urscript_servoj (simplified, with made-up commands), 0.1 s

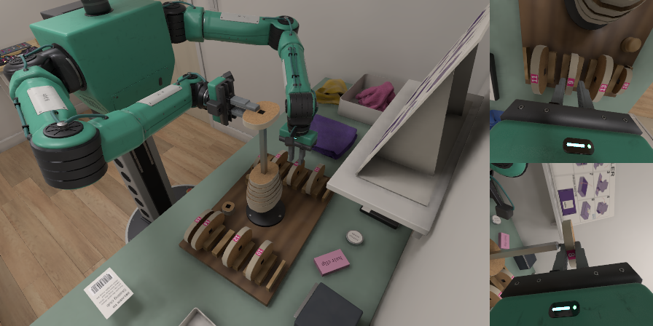R joints 92 20 -103 124 -2 -104 11, 596 -11 400, 100 0 -1, 1 0 100, 15. L joints 81 33 -96 88 83 -78 -34, 637 161 126, 0 -1 -100, -100 0 0, 24. Torso joints 707. Base. Camera 931 -480 776, -46 57 -69, 82 57 -7
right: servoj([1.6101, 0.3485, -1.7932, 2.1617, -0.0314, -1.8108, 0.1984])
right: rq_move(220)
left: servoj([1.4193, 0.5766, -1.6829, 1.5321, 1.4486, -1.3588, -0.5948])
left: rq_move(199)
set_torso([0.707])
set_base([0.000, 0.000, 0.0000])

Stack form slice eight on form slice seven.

right: servoj([1.6012, 0.3435, -1.8039, 2.1553, -0.0504, -1.8130, 0.2056])
right: rq_move(237)
left: servoj([1.4117, 0.5743, -1.6845, 1.5262, 1.4436, -1.3528, -0.5973])
